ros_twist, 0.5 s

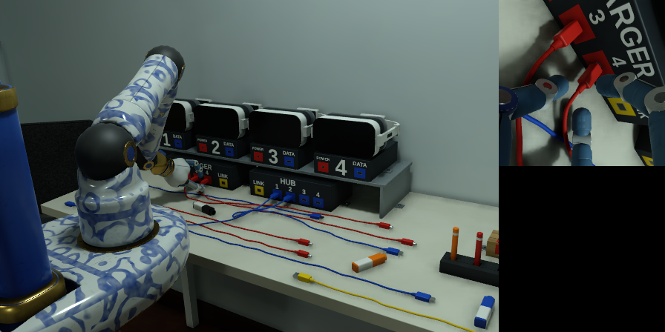R 613 295 33, 82 0 -58, 29 -86 42, 28, tips 0 -22 147, 19 11 147, -19 11 147. Base. Camera -520 -771 612, 75 57 -33, 58 -81 -6

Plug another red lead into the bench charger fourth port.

twist: {linear: {x: 0.005, y: -0.001, z: -0.004}, angular: {x: 0.00, y: 0.00, z: 0.00}}
gripper: {position: 0.007}
thumb: {thumb_x: 0.000, thumb_y: 0.017, thumb_z: 0.000}
index: {index_x: -0.012, index_y: -0.008, index_z: 0.000}
middle: {middle_x: 0.013, middle_y: -0.009, middle_z: 0.000}
cmd_vel: {linear: {x: 0.000, y: 0.000}, angular: {z: 0.000}}
